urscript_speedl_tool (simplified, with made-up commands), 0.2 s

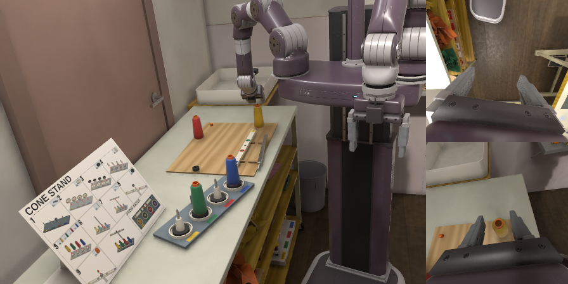R 119 648 1817, 21 65 73, 96 -1 -27, 55. L 316 448 834, 0 100 0, 85 0 -53, 94. Base. Camera 795, -6 42 91, 99 13 0

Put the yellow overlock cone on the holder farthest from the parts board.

right: speedl(in_tool([-0.074, -0.003, 0.059, 0.00, 0.00, 0.00]), a=5)
right: rq_move(106)
left: speedl(in_tool([0.000, 0.000, 0.000, 0.00, 0.00, 0.00]), a=5)
left: rq_move(0)
set_base([0.000, 0.000, 0.00])
